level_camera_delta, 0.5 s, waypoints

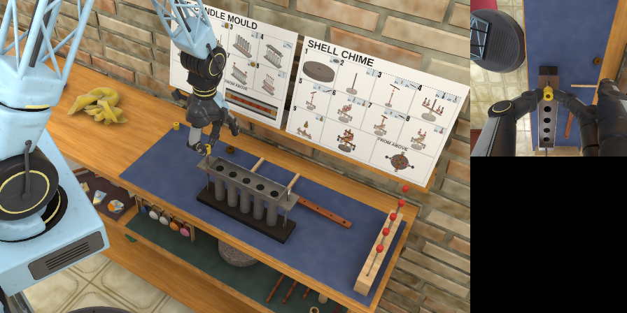R -66 859 927, 0 100 0, 55 0 84, 14, tips 0 -21 176, 30 103 173, 0 17 178, -30 95 176. Camera 1078, 1 70 72, 100 -1 0

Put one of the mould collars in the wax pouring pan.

R500513500500500500486t500506498i500505497m500489496r500501500
